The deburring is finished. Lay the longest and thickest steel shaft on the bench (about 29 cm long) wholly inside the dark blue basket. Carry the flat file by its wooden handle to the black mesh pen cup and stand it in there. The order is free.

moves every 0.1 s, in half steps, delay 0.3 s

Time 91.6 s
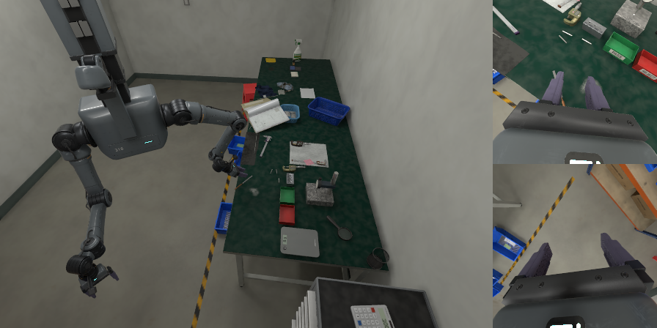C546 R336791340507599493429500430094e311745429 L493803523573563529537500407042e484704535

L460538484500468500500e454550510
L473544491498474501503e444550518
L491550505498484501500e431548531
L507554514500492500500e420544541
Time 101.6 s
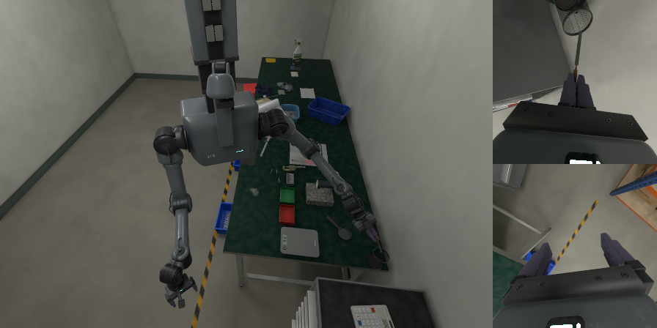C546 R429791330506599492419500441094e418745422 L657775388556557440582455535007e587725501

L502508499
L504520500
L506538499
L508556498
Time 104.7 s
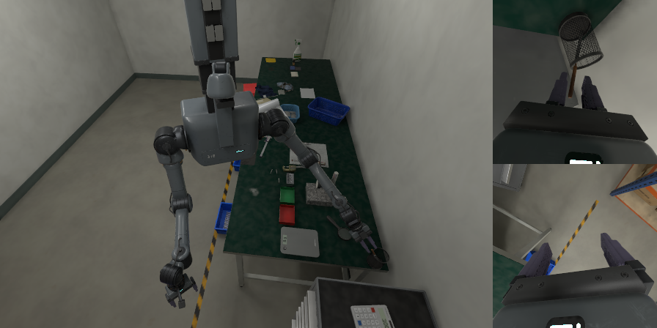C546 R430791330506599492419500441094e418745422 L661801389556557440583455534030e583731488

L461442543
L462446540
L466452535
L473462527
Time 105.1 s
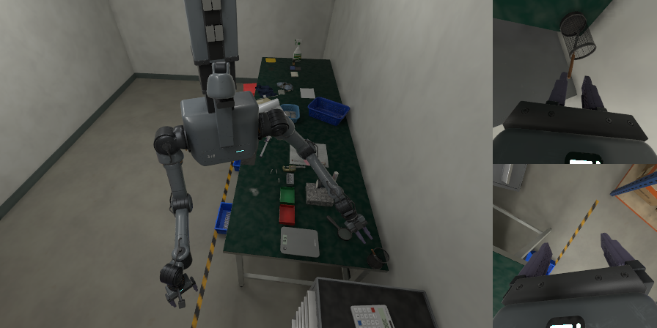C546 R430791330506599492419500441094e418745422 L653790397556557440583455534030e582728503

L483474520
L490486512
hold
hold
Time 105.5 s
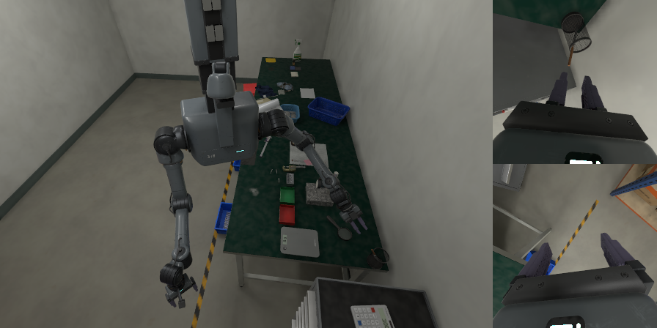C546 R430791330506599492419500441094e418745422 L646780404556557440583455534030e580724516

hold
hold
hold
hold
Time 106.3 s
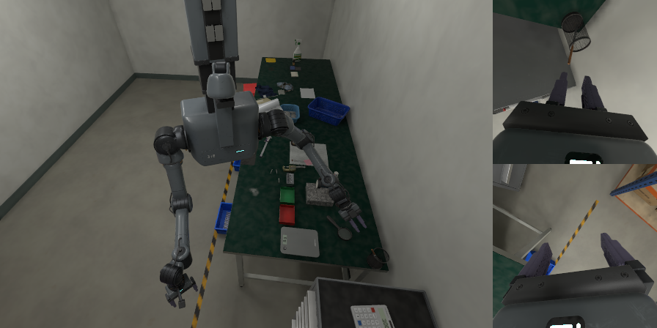C546 R430791330506599492419500441094e418745422 L646779405556557440583455534030e580723518

hold
hold
hold
hold
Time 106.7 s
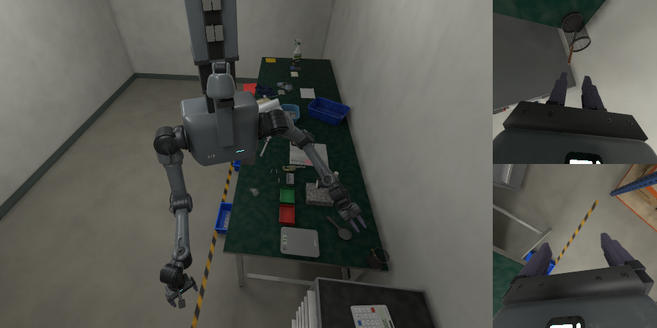C546 R430791330506599492419500441094e418745422 L646779405556557440583455534030e580723518

done
